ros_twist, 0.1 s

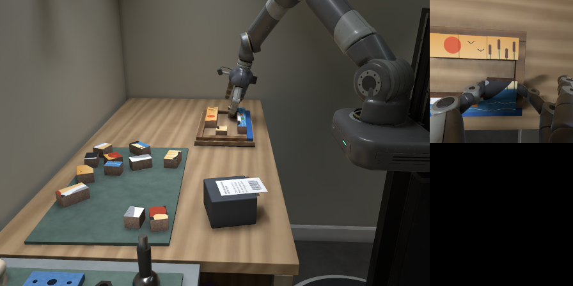R 461 -538 62, 23 -4 -97, -1 -100 4, 64, tips 0 -45 176, 30 116 165, 0 42 178, -30 119 162. Base. Camera 457 1046 527, 5 -93 -37, -100 -5 0

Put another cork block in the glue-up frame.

twist: {linear: {x: 0.000, y: 0.000, z: 0.000}, angular: {x: 0.00, y: 0.00, z: 0.00}}
gripper: {position: 0.049}
thumb: {thumb_x: 0.000, thumb_y: 0.000, thumb_z: 0.000}
index: {index_x: 0.000, index_y: 0.000, index_z: 0.000}
middle: {middle_x: 0.000, middle_y: 0.000, middle_z: 0.000}
ring: {ring_x: 0.000, ring_y: 0.000, ring_z: 0.000}
cmd_vel: {linear: {x: 0.000, y: 0.000}, angular: {z: 0.00}}
